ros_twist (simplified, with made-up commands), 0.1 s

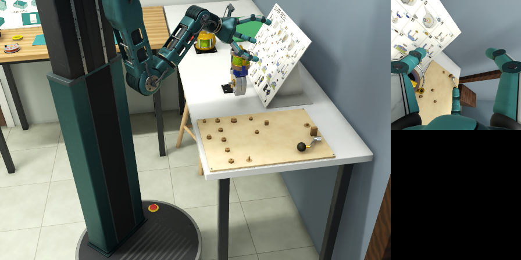R 285 429 286, 78 51 -36, 63 -68 39, 128, tips 0 -72 153, 63 36 152, -62 36 153. Base. Camera 910 -818 883, -48 66 -57, 82 57 -3

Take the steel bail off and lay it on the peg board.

twist: {linear: {x: -0.137, y: 0.049, z: -0.014}, angular: {x: -0.04, y: -0.20, z: 0.40}}
gripper: {position: 0.128}
thumb: {thumb_x: 0.000, thumb_y: 0.000, thumb_z: 0.000}
index: {index_x: 0.000, index_y: 0.000, index_z: 0.000}
middle: {middle_x: 0.000, middle_y: 0.000, middle_z: 0.000}
cmd_vel: {linear: {x: 0.000, y: 0.000}, angular: {z: 0.00}}
